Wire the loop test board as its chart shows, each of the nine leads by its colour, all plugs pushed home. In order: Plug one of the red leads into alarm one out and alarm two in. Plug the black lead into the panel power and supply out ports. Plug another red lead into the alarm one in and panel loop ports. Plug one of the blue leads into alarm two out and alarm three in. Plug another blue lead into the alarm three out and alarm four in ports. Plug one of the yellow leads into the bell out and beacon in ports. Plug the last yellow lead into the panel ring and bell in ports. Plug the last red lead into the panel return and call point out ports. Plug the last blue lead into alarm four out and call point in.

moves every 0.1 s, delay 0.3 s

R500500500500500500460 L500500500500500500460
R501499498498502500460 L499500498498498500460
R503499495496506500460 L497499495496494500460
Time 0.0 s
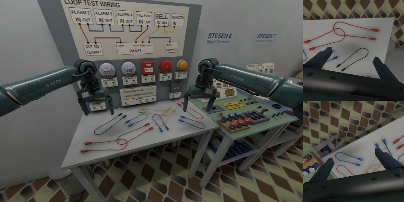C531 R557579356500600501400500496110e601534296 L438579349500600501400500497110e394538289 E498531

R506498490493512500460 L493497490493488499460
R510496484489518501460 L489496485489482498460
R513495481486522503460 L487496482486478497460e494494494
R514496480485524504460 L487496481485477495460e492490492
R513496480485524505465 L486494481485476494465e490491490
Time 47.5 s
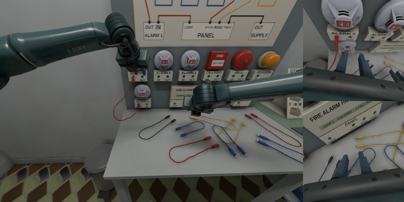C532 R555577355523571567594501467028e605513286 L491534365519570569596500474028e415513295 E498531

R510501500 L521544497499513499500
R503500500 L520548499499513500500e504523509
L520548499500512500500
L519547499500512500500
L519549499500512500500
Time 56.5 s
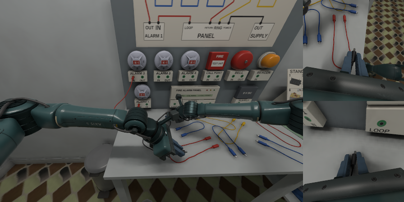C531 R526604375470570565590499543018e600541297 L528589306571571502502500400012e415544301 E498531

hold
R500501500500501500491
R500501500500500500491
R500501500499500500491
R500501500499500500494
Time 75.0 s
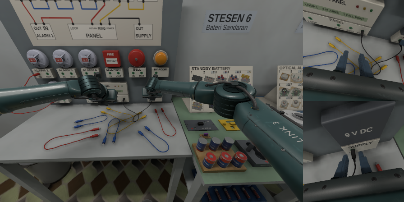C531 R501584400498570571600500503028e557535310 L447574370498570571600500502029e389533284 E498531

R541494468499497500500 L547507498500505500500e527501521
R542495468499497500500 L551507500500505500500e530501521
R541495468499497500500 L552507501500505500500e534501521
R541495469500497500500 L551506501500505500500e535503519
R541494469500496500500 L551506502500505499500e537502517
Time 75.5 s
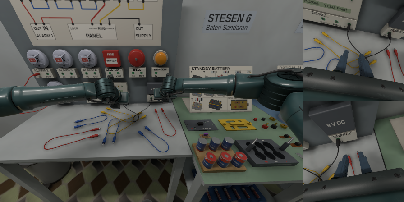C531 R518579383495570571600500508028e583526304 L464577368502571571600500497029e398533292 E498531

R541495468499496500500 L551507502500505499500
R541495468499497500500 L550507502500505500500
R541495469499497500500 L548507504500505500500
R540497474499496500500 L541510510500504500500
R536499483500494499500 L532513515501503500500
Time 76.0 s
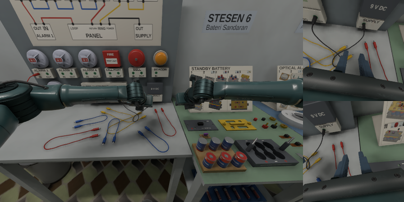C531 R541575365490570571599500514028e609525287 L493581369509571570599500488029e419534302 E498531

R529504497500491499500e518510472 L524515519
R522509511500489500500e509506485 L518514520500501500500
R514509517500490500500 L511512517500501500500
R508507515500493500500 L506508511
R503503509 L502504505
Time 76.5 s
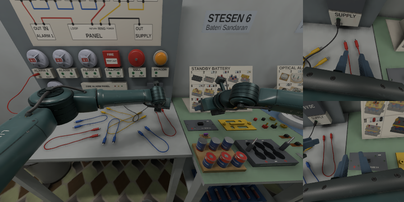C531 R560575355483570569597500525028e625531267 L514587375513571569598500482029e439539306 E498531

R501501503500499500500
hold
R500500499
hold
hold
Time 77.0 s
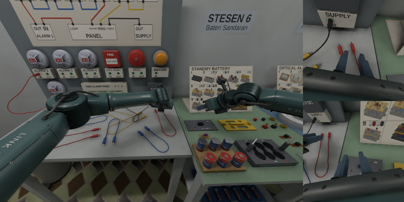C532 R564578361475570566593500536028e626532267 L518591380513571569598500481029e445542307 E498531

L500500501
hold
L500500500
hold
hold
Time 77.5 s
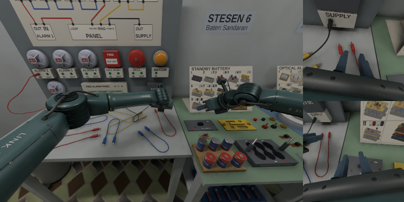C531 R565578361475570567593500535028e626532267 L518591380513571569598500481029e445542307 E498531

L501505506500500500510
L502512513
L504519519500499500500
L505523522
L504521519
L503518513501499500500
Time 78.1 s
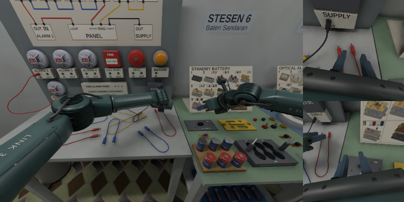C531 R565578361475570567594500535028e626532267 L518595385513571569598500481039e447544306 E498531

L502512507
L501508503
hold
hold
hold
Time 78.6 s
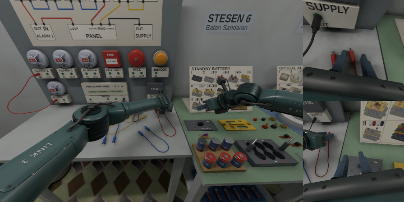C531 R564578361475570567594500535028e626532267 L520604392512571570598500483039e458552305 E498531

L499502501499500500462
hold
hold
hold
hold
hold
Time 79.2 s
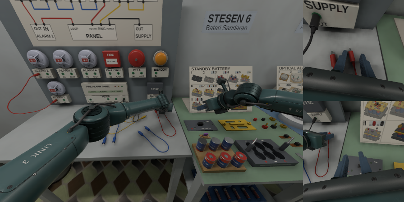C531 R564578361475570567593500535028e626532267 L521604392513571569598499482029e458552305 E498531

hold
hold
L498500501
L499495500
L499489497
L499483491500499500500
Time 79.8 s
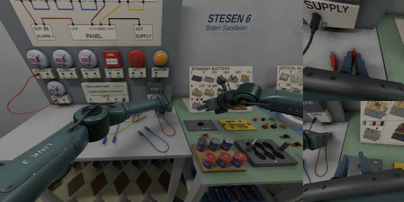C531 R565578361475570567593500535028e626532267 L520604392513571569598500482011e458552305 E498531

L497483482500498500500
L496486470500497500500
L494490460500497500500
Re500501500 L493493454500496500500e475485501
R501498496 L493495451499496500500e479485500
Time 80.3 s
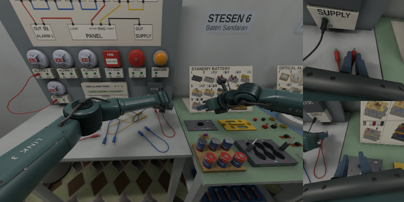C531 R564578361475570567593500536028e626532267 L519597386511571570599500485011e453548306 E498531

R503495489 L493495451499496500500
R500493483 L493495451499495500500
R494492479499500500500 L493495451500495501500
R481496483 L492495450500495501500
R466504494e489489520 L492495451499496500500
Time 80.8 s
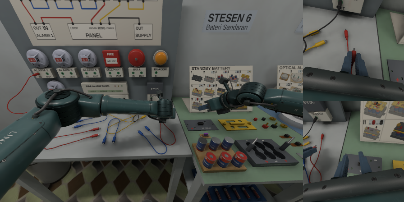C531 R565576357475570567594500535028e627533264 L515593361507570571600499492011e440540306 E498531

R454511503e480486535 L493495452499496500500
R450513508e473489542 L494495456499496501500
R447514509e469493544 L495496463500496501500
R448513509e465496542 L497498474
R449513508e462498539 L498500485499499500500
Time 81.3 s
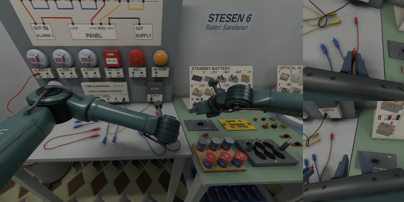C531 R549578353475571566593500536028e624530270 L511590334501570571600499499011e437537306 E498531

R450512509e460501536 L499500494
R458510507e465503528 L500500499
R471508505e475503518
R484504503
R493501501
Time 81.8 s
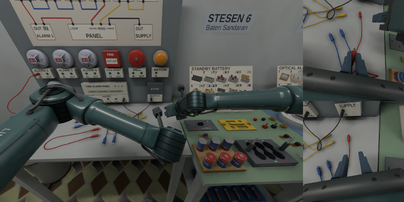C531 R521585358475571566593500535028e604528293 L509589324498571571600500502011e439537306 E498531

hold
hold
hold
hold
R499504506
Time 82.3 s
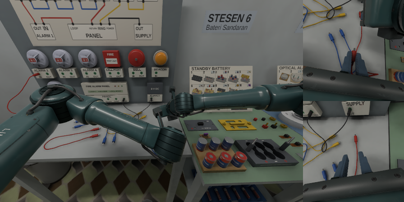C531 R514586359475571566594500535028e596529298 L510589324498571571600500502011e439537306 E498531

R497508513500501500500
R495513521500502500500
R494516527500503500500
R493518528500503500500e479511512
R493518528500503500500e478509511
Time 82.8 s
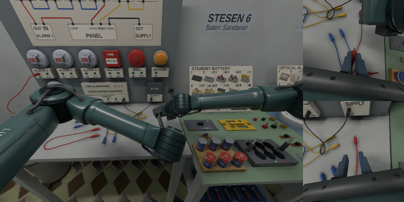C531 R513589363476571566594500535028e595530299 L510589324498571571600500502011e439537306 E498531

R494518528500503500500
R494518527500503500500
R495516520
R497513512501501500500
R499510507
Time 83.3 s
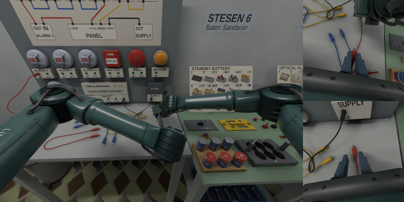C532 R510599379480571567596500529028e584536305 L510589324498571571600500502011e439537306 E498531

R499506503
R500504501
R500504500
hold
hold
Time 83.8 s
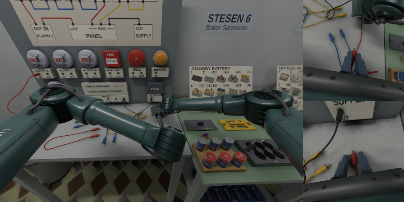C531 R509604384481570568596500528028e578541308 L510589324498571571600500502011e439537306 E498531

R500503499
R501502498
R501501498
hold
hold
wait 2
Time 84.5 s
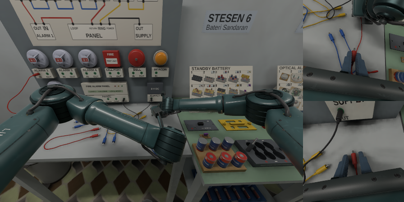C531 R509603384480570568596500528028e579541307 L510589324498571571600500502011e439537306 E498531

R500501499499500500472
hold
hold
hold
hold
R500497498 L500498500
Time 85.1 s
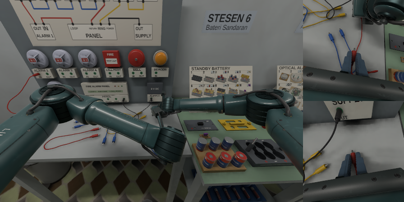C531 R509603384481571568596500528013e579541307 L510589324498571571600500502011e439537306 E498531

R501492495 L500496500
R504482493 L498492500
R507474491500501500500e511482495 L495487500
R511466492e513477493 L488480501
R516461495500501500500e517476490 L481473502
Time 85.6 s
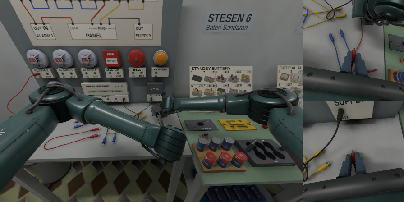C532 R509601382480571568596500528012e580540307 L510588324498571571600500502011e439536306 E498531

R520457499500502500500 L474468503
R522455501500502500500 L470465504
R523454502500502500500 L468464504
R523454502500503500500 L468465504
R524455502500503500500e512480487 L468465505500499500500e466483483
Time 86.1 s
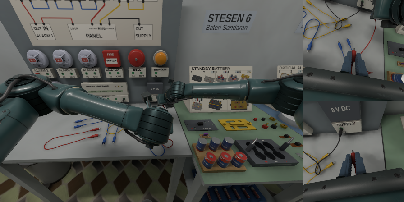C532 R518581379482571568597500525012e588529302 L500574325499571571600500502011e429530304 E498531

R521456500500503500500 L469466506e467486482
R511464494500503499500 L473472511e473493484
R499473487500504500500 L476479519e477497486
R483485477500506500500 L482488528e484501491
R472494469500507500500 L486495534
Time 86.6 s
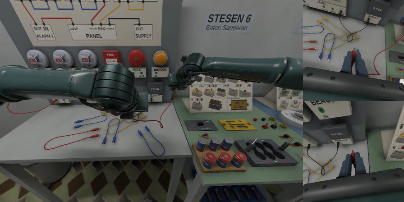C531 R529556379485571569598500520012e596518295 L482555328498571571600500503011e410521296 E498531

R467498466500507499500 L487499538
R467500466499507500500 L487500537
R471501471499506500500 L484501530
R478500478500505500500 L480500523
R486500487 L482500514
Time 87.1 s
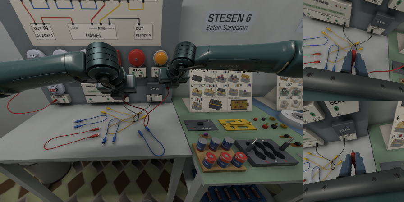C531 R517550364494571571600500509012e590510294 L473550345498571570600500503011e402522292 E498531

R494500494 L485500506
R499500498 L492500501
hold
L500500500
hold
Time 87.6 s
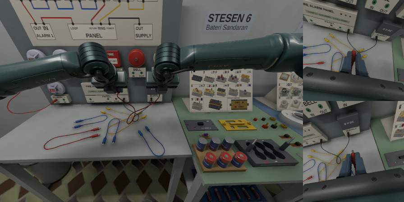C532 R509550355498571571600500503012e582506296 L464550354498571571600500503011e397526289 E498531

hold
B500502500
B501504500
R499500500 B501507500
Re498496499 B502510500
B502513500
B503516500
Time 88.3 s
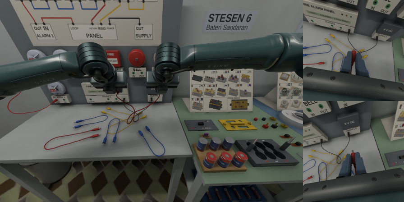C531 R509550355498571571600500503012e582506296 L464550354498571571600500503011e396526289 E498531

B503519500
B503521500
B504523500
R500500500 B504525500
B505528500
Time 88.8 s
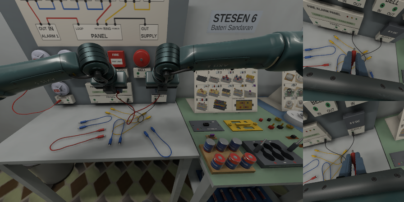C532 R509550355498571571600500503012e582506296 L464550354498571571600500503011e396526289 E498531

B505530500
B505532500
B505533500
B506534500
B506536500
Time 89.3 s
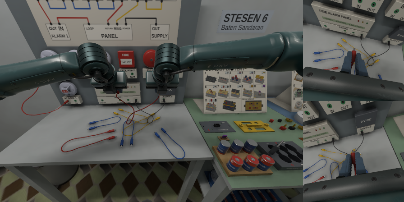C531 R509550355498571571600500503012e582506296 L464550354498571571600500503011e396526289 E498531

B506537500
B507538500
B507538500
B506540500
B506539500
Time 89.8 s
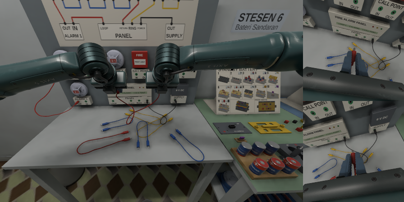C532 R509550355498571571600500503012e582506296 L464550354498571571600500503011e396526289 E498531

B506538500
B507538500
B507538500
B506538500
B506537500
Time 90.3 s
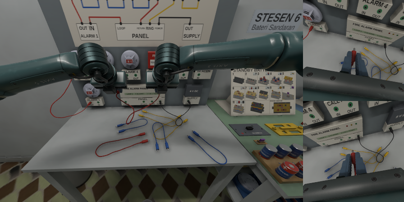C531 R509550355498571571600500503012e582506296 L464550354498571571600500503011e396526289 E498531

B506535500
B506534500
B505532500
B505530500
B505528500
